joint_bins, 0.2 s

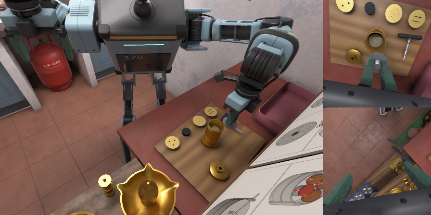R joints 18 136 43 105 138 -95 41, 411 -283 323, 0 0 -100, 0 100 0, 110. L joints 147 43 -101 88 107 -95 79, 564 265 172, 1 -1 -100, -58 82 -1, 15. Torso joints 310. Base. Camera 911 -22 628, -67 11 -74, 11 99 5

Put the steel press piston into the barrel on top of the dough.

128 128 128 128 128 128 128 255 130 126 129 141 132 130 178 21 128 128 128 128
